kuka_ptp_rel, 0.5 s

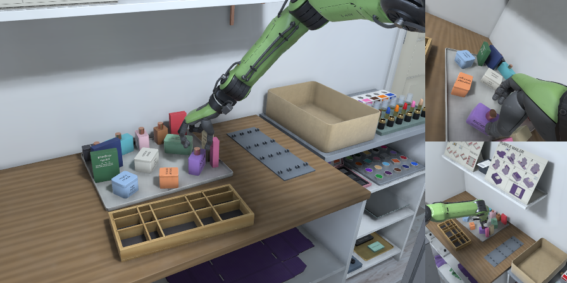R joints -53 75 70 -4 107, 235 -676 94, 1 0 -100, 77 -64 1, 48, tips 15 15 124, 24 79 125, 6 78 125, -10 40 66. Torso joints 847. Base. Camera 626 266 662, -37 -79 -48, -91 41 2

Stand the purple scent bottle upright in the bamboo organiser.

PTP_REL {A1 -0.37, A2 0.34, A3 0.01, A4 0.08, A5 0.45}
GRIP(48.0)
SET_torso({t1 -33.2})
